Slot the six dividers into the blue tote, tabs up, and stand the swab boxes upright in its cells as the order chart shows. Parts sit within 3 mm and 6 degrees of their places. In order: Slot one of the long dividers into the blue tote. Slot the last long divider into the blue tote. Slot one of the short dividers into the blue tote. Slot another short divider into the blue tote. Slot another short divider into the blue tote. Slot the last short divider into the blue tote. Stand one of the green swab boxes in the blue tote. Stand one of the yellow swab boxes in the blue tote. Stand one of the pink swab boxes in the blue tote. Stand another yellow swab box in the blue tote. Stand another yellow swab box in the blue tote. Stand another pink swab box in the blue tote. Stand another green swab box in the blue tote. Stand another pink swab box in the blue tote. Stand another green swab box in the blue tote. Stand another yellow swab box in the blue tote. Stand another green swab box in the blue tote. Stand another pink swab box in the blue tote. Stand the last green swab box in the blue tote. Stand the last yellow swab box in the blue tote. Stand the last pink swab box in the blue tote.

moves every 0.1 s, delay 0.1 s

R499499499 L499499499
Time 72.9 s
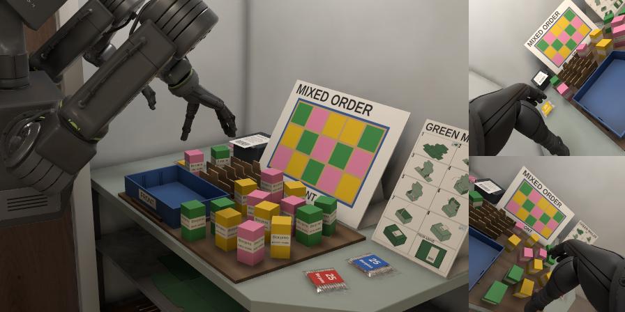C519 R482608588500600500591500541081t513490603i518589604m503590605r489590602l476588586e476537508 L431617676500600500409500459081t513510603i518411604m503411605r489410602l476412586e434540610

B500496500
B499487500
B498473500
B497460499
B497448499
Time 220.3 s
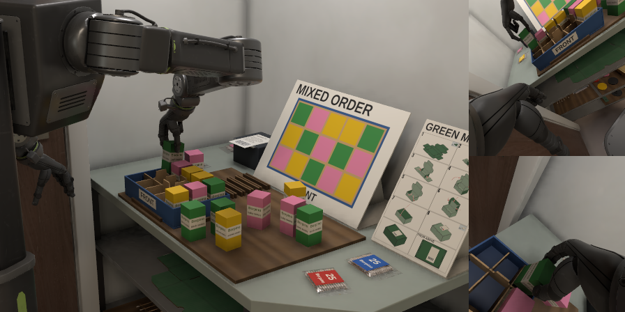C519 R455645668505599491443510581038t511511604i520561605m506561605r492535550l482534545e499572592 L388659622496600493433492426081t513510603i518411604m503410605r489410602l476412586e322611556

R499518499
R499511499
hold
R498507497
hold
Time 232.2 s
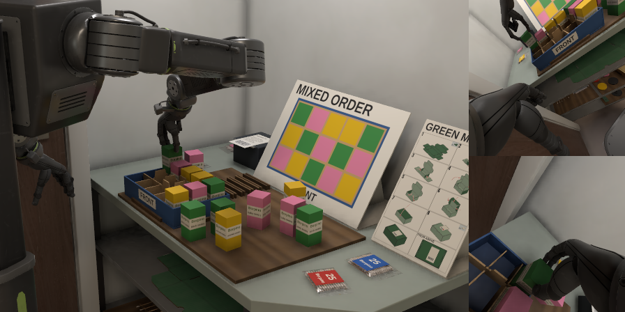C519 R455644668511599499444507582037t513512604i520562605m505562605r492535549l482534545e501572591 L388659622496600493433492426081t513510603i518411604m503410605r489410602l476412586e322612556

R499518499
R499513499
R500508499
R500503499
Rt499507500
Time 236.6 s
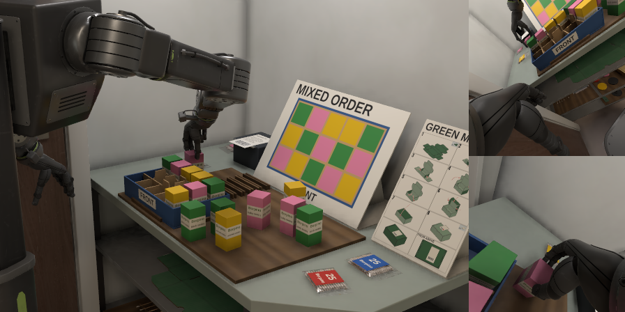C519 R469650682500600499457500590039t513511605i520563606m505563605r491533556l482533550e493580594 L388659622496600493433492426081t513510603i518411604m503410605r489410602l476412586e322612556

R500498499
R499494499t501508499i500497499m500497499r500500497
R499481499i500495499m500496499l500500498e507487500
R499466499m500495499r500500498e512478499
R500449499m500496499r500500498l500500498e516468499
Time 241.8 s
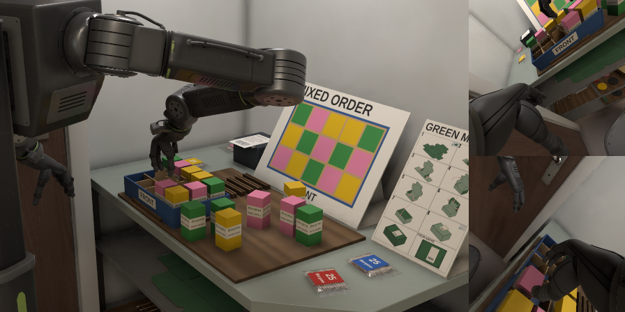C519 R455640623504600497442505581044t513511605i520567605m505567605r492535552l482534546e519570558 L388659622496600493433492426081t513510603i518411604m503410605r489410602l476412586e322612556

hold
Rr500500502
Rl500500501
B499500496
Rr500499501 B498500483
B497500465
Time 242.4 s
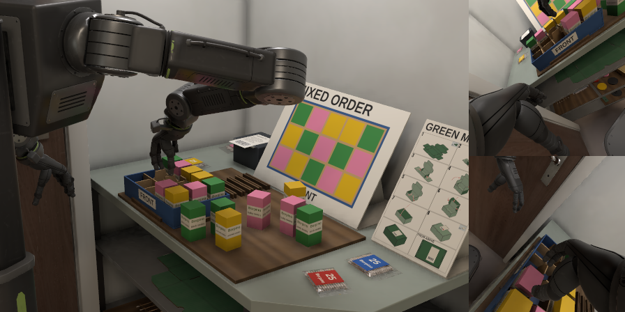C519 R456640622504600496443505582044t513511605i520567605m505567605r492535554l481534549e519570555 L389659622496600493432492427081t513510603i518411604m503410605r489410602l476412586e322612557

B495500448
Rr500500501l501499501 B494500437
B493501431
B494501432
B494501440
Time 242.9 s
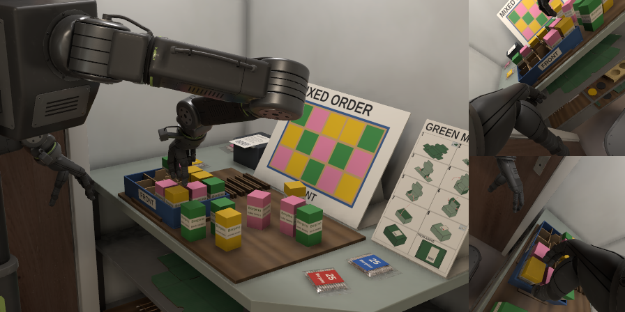C519 R468640603503600496462505592044t513511605i520567605m506567605r492534556l482533550e515570525 L403659618494600494418492444081t513510603i518411604m503410605r489410602l476412586e323612569

B496500453
B497500470
hold
hold
hold
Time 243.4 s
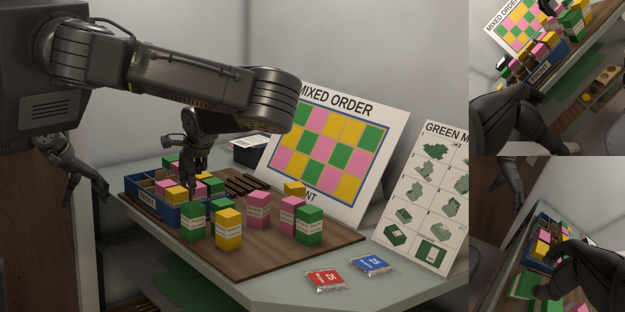C519 R472640595502600496471505596044t513511605i520567605m505567605r492534556l482533550e511570513 L409659616494600495413492452081t513510603i518411604m503410605r489410602l476412586e324612575

hold
hold
hold
R500502497501494500500t499496500i500504500m500504500
R501506495501488501500t499495500i500506500m500506500
R503508493502484502500
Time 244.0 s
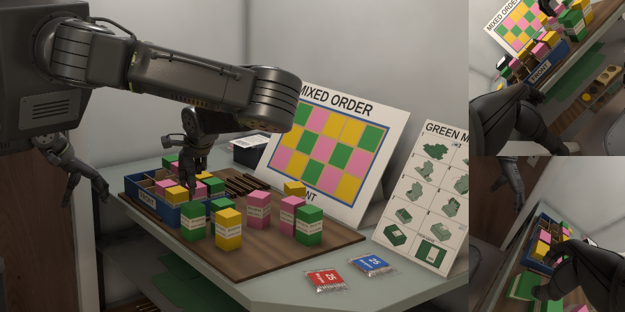C519 R472640595502600496466504594050t513508605i520571605m506570605r492534556l482533550e511569513 L409659616494600495413492452081t513510603i518411604m503410605r489410602l476412586e324612575

R503509493502482502500t500497500
R503508493503482502500
R503508494503484501500
R502505496502489501500
hold
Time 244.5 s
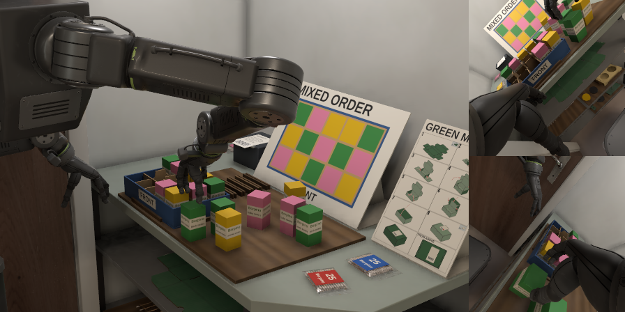C519 R474644592500600500444500583055t513505605i520573605m506573605r492534556l482533550e512566513 L409659616494600495413492452081t513510603i518411604m503410605r489410602l476412586e324612575

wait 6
R499500500
hold
hold
R499504500t500504500i500494500m500495500
R499509500
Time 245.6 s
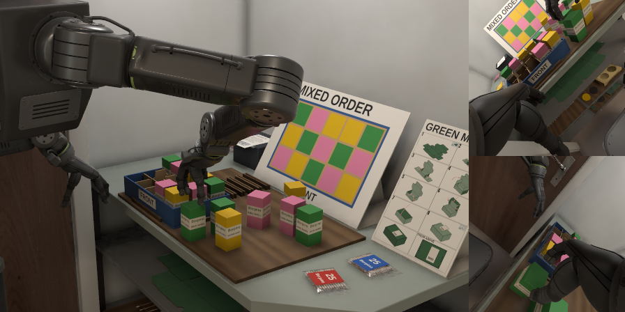C519 R474645592500600500444500583051t513507605i520570605m506571605r492534556l482533550e512566513 L409659616494600495413492452081t513510603i518411604m503410605r489410602l476412586e324612575

R499514500t500505500m500495500
R499515500t500504500i500495500m500495500
R500511499t500504500i500495500m500495500
R499506499t500504500i500495500m500495500
Rt500504500i500495500m500495500
